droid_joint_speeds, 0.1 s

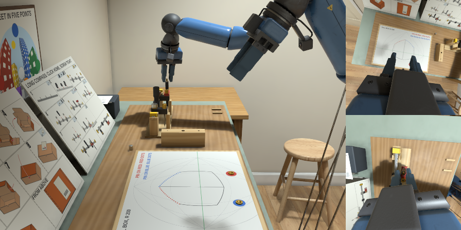R joints 10 32 71 -15 -94 63, 634 -372 163, 10 -28 -96, -97 -25 -2, 18. L joints 10 -1 145 6 -108 -6, 458 257 320, 59 0 -81, 0 -100 0, 40. Torso joints 826. Base. Camera 574 1010 475, 3 -95 -32, -100 -3 -1

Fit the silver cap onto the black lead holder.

[-0.01, 0.02, 0.09, 0.00, -0.10, -0.02, 0.81, 0.00, 0.04, -0.12, -0.01, 0.02, -0.06, 0.58, 0.001, 0.000, 0.000, 0.00]
